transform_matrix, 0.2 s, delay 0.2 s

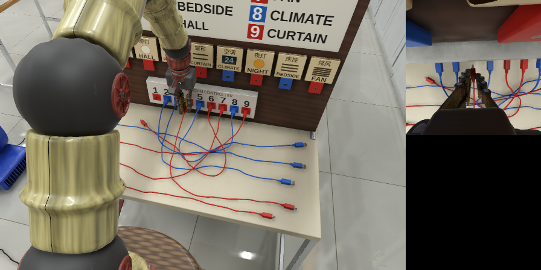R 719 28 100, 11 -1 -99, -7 -100 0, 12. Camera -42 -175 820, 66 12 -74, 17 -99 -1
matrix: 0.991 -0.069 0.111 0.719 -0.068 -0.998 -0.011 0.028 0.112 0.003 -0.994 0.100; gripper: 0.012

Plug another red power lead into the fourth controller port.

matrix: 0.991 -0.068 0.113 0.722 -0.067 -0.998 -0.010 0.029 0.113 0.003 -0.994 0.101; gripper: 0.000
